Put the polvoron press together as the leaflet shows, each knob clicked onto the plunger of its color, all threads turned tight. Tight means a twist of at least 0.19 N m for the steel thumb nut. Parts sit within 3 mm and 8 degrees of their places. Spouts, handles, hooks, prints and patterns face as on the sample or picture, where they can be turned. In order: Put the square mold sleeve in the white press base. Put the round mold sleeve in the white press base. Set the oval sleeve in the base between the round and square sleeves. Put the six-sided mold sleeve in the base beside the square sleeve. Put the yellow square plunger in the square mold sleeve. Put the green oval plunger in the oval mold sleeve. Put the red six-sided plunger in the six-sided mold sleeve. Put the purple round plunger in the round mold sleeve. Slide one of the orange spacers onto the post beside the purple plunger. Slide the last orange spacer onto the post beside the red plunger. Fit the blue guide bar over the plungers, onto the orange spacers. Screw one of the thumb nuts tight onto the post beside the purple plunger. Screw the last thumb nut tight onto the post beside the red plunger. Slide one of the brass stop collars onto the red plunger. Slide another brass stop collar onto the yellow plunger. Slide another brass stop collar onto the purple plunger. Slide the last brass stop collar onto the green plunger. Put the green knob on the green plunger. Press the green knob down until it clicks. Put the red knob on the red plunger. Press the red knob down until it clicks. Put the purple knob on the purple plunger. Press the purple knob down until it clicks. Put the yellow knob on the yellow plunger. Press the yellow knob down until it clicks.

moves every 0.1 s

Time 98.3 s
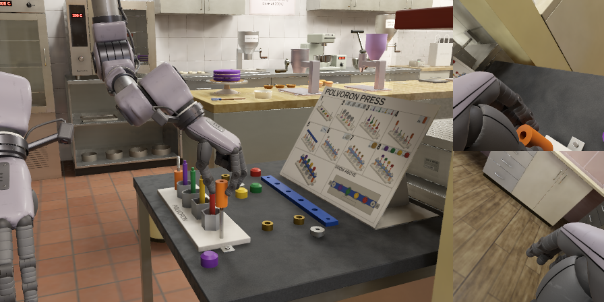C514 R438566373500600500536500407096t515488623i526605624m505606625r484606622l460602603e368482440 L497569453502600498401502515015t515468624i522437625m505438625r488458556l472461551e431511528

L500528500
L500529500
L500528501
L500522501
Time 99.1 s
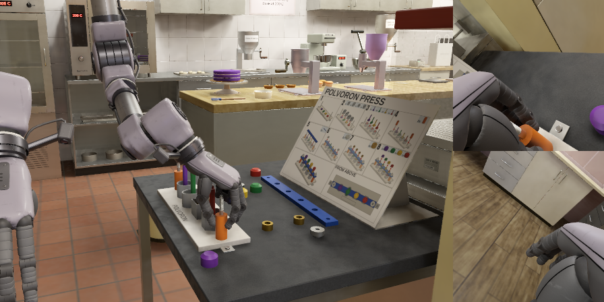C514 R438566373500600500536500407096t515488623i526605624m505606625r484606622l460602603e368482440 L497584453502600498401502515015t515468624i522437625m505438625r488458556l472461551e431511524

hold
Lt501491497i500506498m500505498
L500499500t500501500i500501500m500501500
Li500499500m500499500
L500499501i500499500
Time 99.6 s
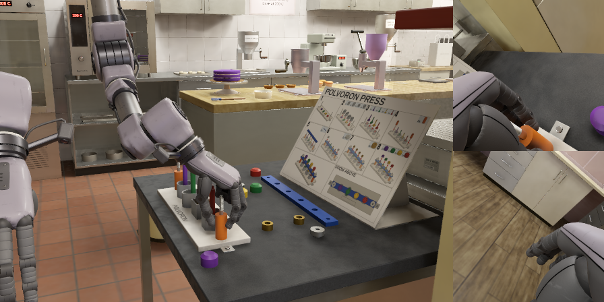C514 R438566373500600500536500407096t515488623i526605624m505606625r484606622l460602603e368482440 L497584453502600498401502515018t515470624i522436626m505437625r488458556l472461551e431511524

Lt500500499i500499500m500499500
Lt500501500i500499500m500499500
Lt500505500i500495500m500495500r500500501
L500497500t500508500i501491499m500491499r500501505l500501504
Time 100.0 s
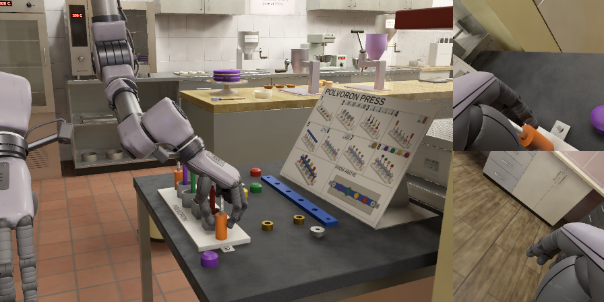C514 R438566373500600500536500407096t515488623i526605624m505606625r484606622l460602603e368482440 L497584453502600498401502515025t515473624i522432626m505434625r488458556l472461551e431511524

L500485500t500510500i501490500m500489500r500501505l501502505
L501473500t500509500i501493500m500491500r500501505l500502505
L503464503500499500500r500501505l500501504
L506462508500498500500r500501505l500500503
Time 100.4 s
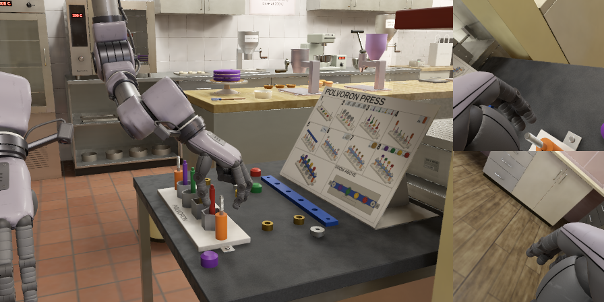C514 R438566373500600500536500407096t515488623i526605624m505606625r484606622l460602603e368482440 L497574454502600498401502514043t515482624i523424625m505424625r489460563l473463557e431511528

L515472519500495500500
L524484531500493500500
L532493540501491500500l500500501
L534498543501490501500
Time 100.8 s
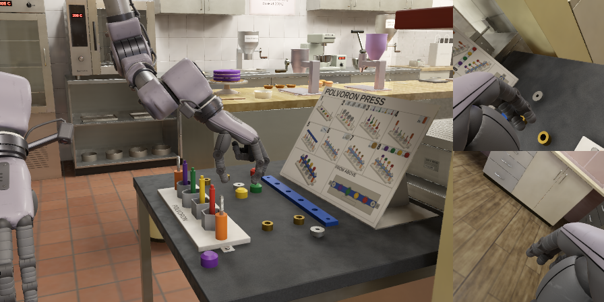C514 R438566373500600500536500407096t515488623i526605624m505606625r484606622l460602603e368482440 L507566465502600498400502505045t515483624i523424625m505423625r489460566l473463559e440508538

L533500541500490501500
L533500542500490500500
L533501543501490500500
L534502543501490501500
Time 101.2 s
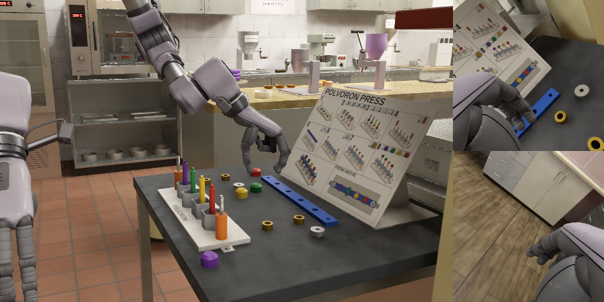C514 R438566373500600500536500407096t515488623i526605624m505606625r484606622l460602603e368482440 L522566486501600499401501488045t515483624i523424625m505423625r489460566l473463560e454501551

L534504542501490501500
L533507541501490500500
L531512540500490500500
L530518539500491500500
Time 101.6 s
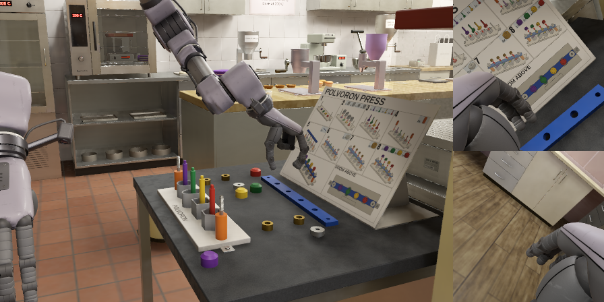C514 R438566373500600500536500407096t515488623i526605624m505606625r484606622l460602603e368482440 L536570503500600499403500474045t515483624i523423625m505423625r489460566l473463560e465492558

L526526533501493500500
L520532525501494500500
L512533515500496500500
L505529507
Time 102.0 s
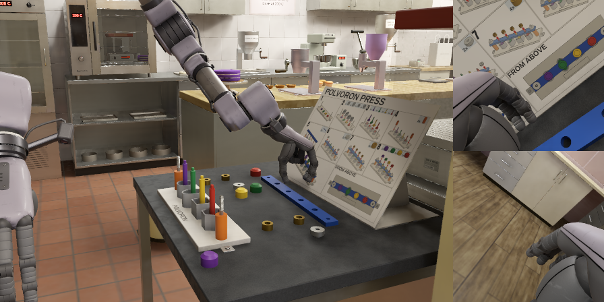C514 R438566373500600500536500407096t515488623i526605624m505606625r484606622l460602603e368482440 L544583513499600500406499467045t515483624i523423625m505423625r489460566l473463560e466494552

L501518502
hold
hold
hold
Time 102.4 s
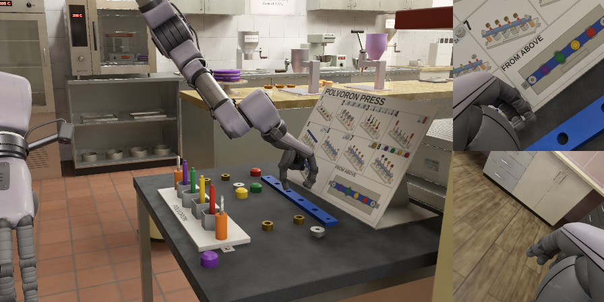C514 R438566373500600500536500407096t515488623i526605624m505606625r484606622l460602603e368482440 L544586513500600500406500467045t515483624i523423625m505423625r489460566l473463560e465496549

L500506500
L500511500
L499513499
L499510499
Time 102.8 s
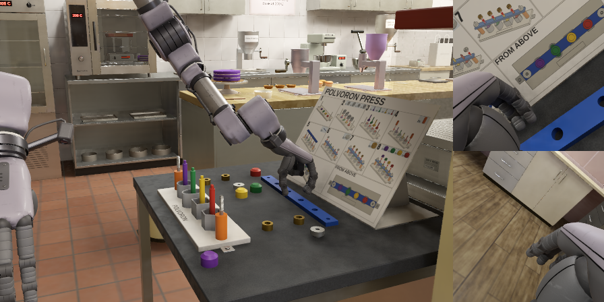C514 R438566373500600500536500407096t515488623i526605624m505606625r484606622l460602603e368482440 L544590513500600500406500467045t515483624i523423625m505423625r489460566l473463560e464498545

L500505500
hold
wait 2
L499501500
L500503500
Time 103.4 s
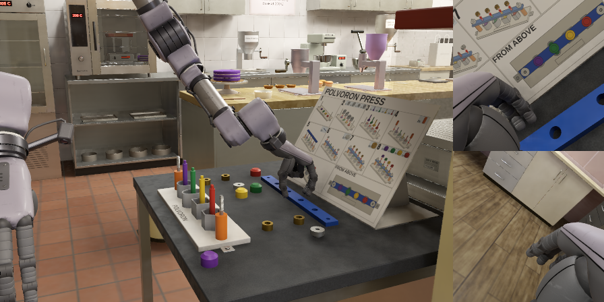C514 R438566373500600500536500407096t515488623i526605624m505606625r484606622l460602603e368482440 L544591513500600500406500467045t515483624i523423625m505423625r489460566l473463560e464499544

L500505500
L500505500
L500504499
L500503500
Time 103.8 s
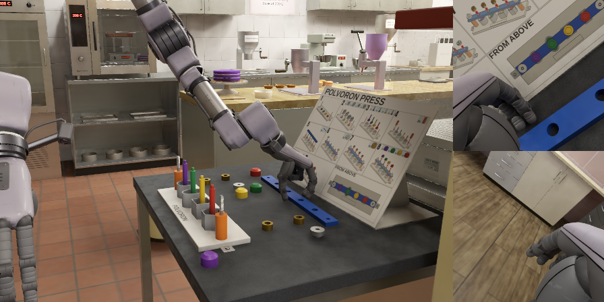C514 R438566373500600500536500407096t515488623i526605624m505606625r484606622l460602603e368482440 L544593513500600500406500467045t515483624i523423625m505423625r489460566l473463560e463499542

L500503500
L500504501
L499500500i500499500
Li500498500
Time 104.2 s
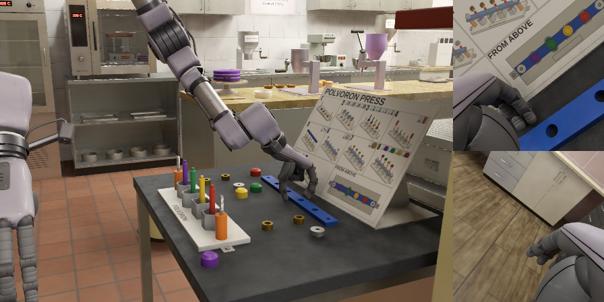C514 R438566373500600500536500407096t515488623i526605624m505606625r484606622l460602603e368482440 L544593513500600500406500467045t515484624i523425625m505423625r489460566l473463560e463499542

hold
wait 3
Lt500497500i500503500m500502500
Lt500495500i500504500m500504500
Li500504500m500504500
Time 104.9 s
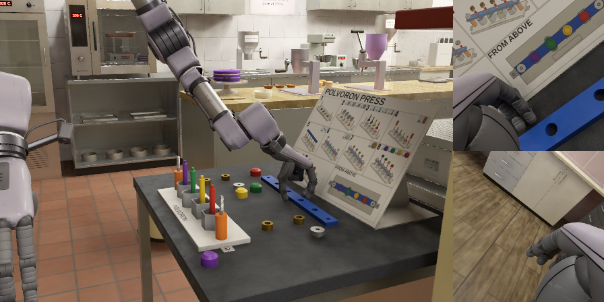C514 R438566373500600500536500407096t515488623i526605624m505606625r484606622l460602603e368482440 L544593512500600500406500467042t515482624i523425625m505425625r489460566l473463560e463499542

L501500501t500496500i500504500m500504500
Lt500496500i500504500m500504500
Lt500496500i500504500m500504500
Lt500496500i500504500m500504500
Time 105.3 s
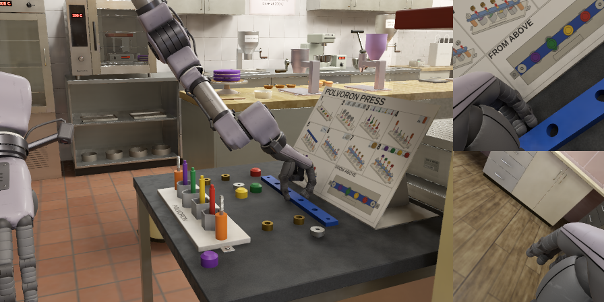C514 R438566373500600500536500407096t515488623i526605624m505606625r484606622l460602603e368482440 L544593513500600500406500467033t515478624i523430625m505430625r489460566l473463560e463499542

Lt500495500i500504500m500504500
Lt501500500i500504500m500504500
Lt501499500i500499500m500499500
Lt501493498i500501499m500501499l500500499
Lt501487497i500504499m500503499r500500497l500500498
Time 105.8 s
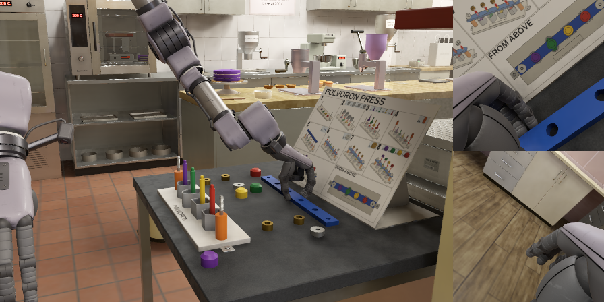C514 R438566373500600500536500407096t515488623i526605624m505606625r484606622l460602603e368482440 L544593513500600500406500467030t515477624i522432625m505432625r489460566l473463559e463499542

Lt501484497i499507499m500507498l500500497
Lt501487497i499508498r500500497
Lt501487497r500500497l500500498
Ll500500498
Lr500500497l500500498
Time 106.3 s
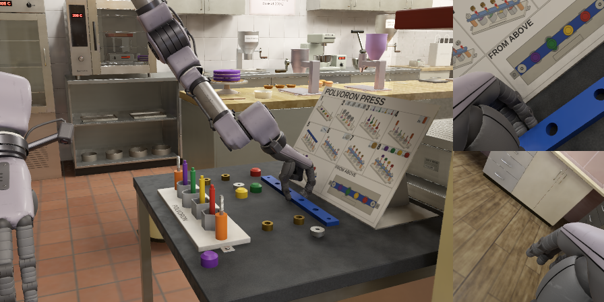C514 R438566373500600500536500407096t515488623i526605624m505606625r484606622l460602603e368482440 L544593513500600500406500467027t515475624i522433625m505433625r489460561l473463555e463499542

Lr500499497l500500498
hold
Lr500499498l500499498
hold
L498494499r500499498l500499498
